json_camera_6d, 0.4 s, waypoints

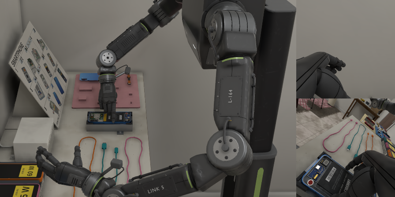R -127 57 1814, 7 88 47, 3 47 -88, 35, tips 13 10 105, 13 79 106, 5 37 58, -9 35 52, -18 34 47. L -226 131 1254, -42 -59 69, 85 0 52, 81, tips 13 10 103, 18 -89 104, 3 -89 105, -11 -90 102, -24 -88 86. Base. Camera 971, 3 -88 -48
{"right": {"position": [-0.127, 0.057, 1.814], "rotation": [0.997, -0.077, -0.006, 0.031, 0.466, -0.884], "gripper": 0.035, "thumb": [0.013, 0.010, 0.105], "index": [0.013, 0.079, 0.106], "middle": [0.005, 0.037, 0.058], "ring": [-0.009, 0.035, 0.052], "little": [-0.018, 0.034, 0.047]}, "left": {"position": [-0.226, 0.131, 1.254], "rotation": [0.310, -0.808, -0.502, 0.852, 0.001, 0.524], "gripper": 0.081, "thumb": [0.013, 0.010, 0.103], "index": [0.018, -0.089, 0.104], "middle": [0.003, -0.089, 0.105], "ring": [-0.011, -0.090, 0.102], "little": [-0.024, -0.088, 0.086]}, "base": [0.000, 0.000, 0.000]}

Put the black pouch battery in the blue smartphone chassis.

{"right": {"position": [-0.127, 0.057, 1.817], "rotation": [0.997, -0.077, -0.005, 0.032, 0.467, -0.884], "gripper": 0.053, "thumb": [0.012, -0.008, 0.103], "index": [0.012, 0.079, 0.106], "middle": [0.005, 0.037, 0.058], "ring": [-0.009, 0.034, 0.051], "little": [-0.018, 0.034, 0.047]}, "left": {"position": [-0.226, 0.131, 1.254], "rotation": [0.309, -0.809, -0.501, 0.852, 0.001, 0.524], "gripper": 0.081, "thumb": [0.013, 0.010, 0.103], "index": [0.018, -0.089, 0.104], "middle": [0.003, -0.089, 0.105], "ring": [-0.011, -0.090, 0.102], "little": [-0.024, -0.088, 0.086]}, "base": [0.000, 0.000, 0.000]}
